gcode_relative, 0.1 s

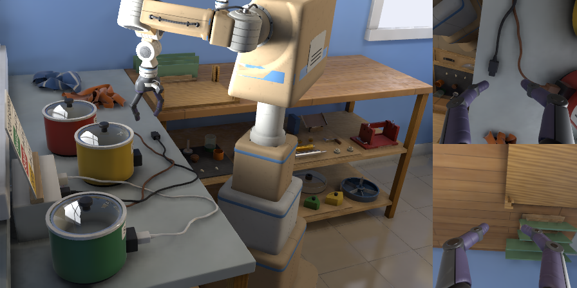R 449 -512 210, 5 -5 -100, 65 76 0, 58, tips 0 -37 146, 0 37 146. L 393 178 96, 5 -1 -100, 41 91 1, 57, tips 0 37 146, 0 -37 146. Base. Camera -420 1415 738, 36 -82 -45, -90 -43 6

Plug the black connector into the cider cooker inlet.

T1 G91 G1 X0.0 Y0.0 Z0.0 A0.0 B0.0 C0.0 S58.1
T2 G91 G1 X-6.5 Y-6.6 Z-1.4 A0.0 B0.1 C-4.0 S57.7
